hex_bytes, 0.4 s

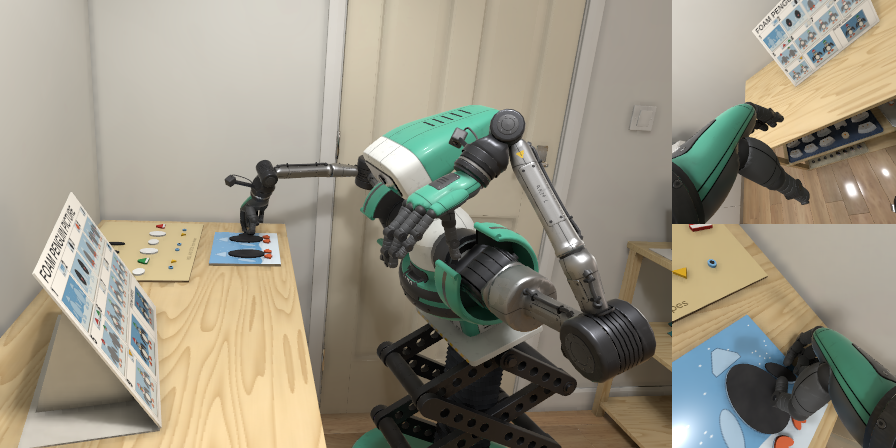R -233 553 1624, 0 98 -18, -43 16 89, 8, tips 17 30 106, 18 63 108, 7 43 72, -10 40 64, -22 39 58. L 153 289 811, -1 100 0, 95 1 31, 96, tips 15 12 123, 21 -106 124, 4 -106 125, -13 -107 122, -28 -104 102. Base. Camera 561, 2 29 96, 100 -7 0

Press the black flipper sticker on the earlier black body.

80B75378880E73F7F8E9F80080080080080080080080080D8007FF80F80580080C800800800800800800000800800800800800800800800800800800800800800800800800800
